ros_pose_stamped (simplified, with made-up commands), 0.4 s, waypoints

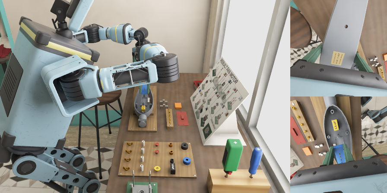R 462 -112 108, -1 -1 -100, -81 58 0, 29. L 596 122 126, 0 0 -100, 22 -98 0, 100. Base. Camera -166 -1051 716, 49 72 -49, 83 -56 0
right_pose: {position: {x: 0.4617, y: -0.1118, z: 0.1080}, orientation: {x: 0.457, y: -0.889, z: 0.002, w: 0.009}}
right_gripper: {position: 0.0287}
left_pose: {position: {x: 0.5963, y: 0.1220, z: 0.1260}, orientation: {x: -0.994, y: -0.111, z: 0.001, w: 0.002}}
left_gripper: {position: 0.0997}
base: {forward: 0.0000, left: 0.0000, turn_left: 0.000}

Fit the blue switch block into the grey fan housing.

right_pose: {position: {x: 0.4591, y: -0.1119, z: 0.0843}, orientation: {x: 0.457, y: -0.889, z: 0.002, w: 0.008}}
right_gripper: {position: 0.0005}
left_pose: {position: {x: 0.5964, y: 0.1217, z: 0.1265}, orientation: {x: -0.994, y: -0.111, z: 0.002, w: 0.002}}
left_gripper: {position: 0.0900}
base: {forward: 0.0000, left: 0.0001, turn_left: 0.000}
